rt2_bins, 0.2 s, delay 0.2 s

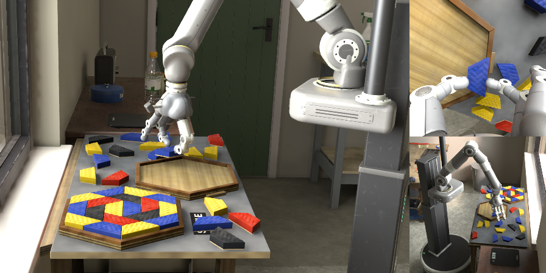R 491 189 906, 4 -3 -100, 85 -52 5, 33, tips 0 -30 158, 30 113 166, 0 27 160, -30 113 166. Base. Camera -270 1809 1465, 36 -89 -28, -92 -39 5

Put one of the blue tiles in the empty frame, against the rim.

0 128 128 122 128 128 128 204 128 128 128 128 128 128 128 128 128 128 128 128 128 128 128
